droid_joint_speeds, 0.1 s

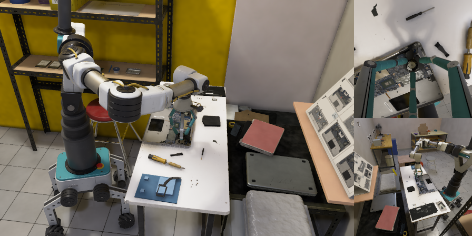R joints 113 70 -112 109 -89 80 24, 482 -317 786, 0 -1 -100, -97 -25 0, 34, tips 0 -22 199, 21 12 199, -22 12 199. Torso joints 228. Camera 183 -1361 1668, 21 78 -59, 97 -23 4

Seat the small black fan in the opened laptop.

[-0.06, 0.07, 0.00, 0.03, -0.04, -0.13, -0.02, 0.89, 0.000, 0.000, 0.000, 0.000, 0.000, 0.000, 0.000, 0.000, 0.000, 0.000]
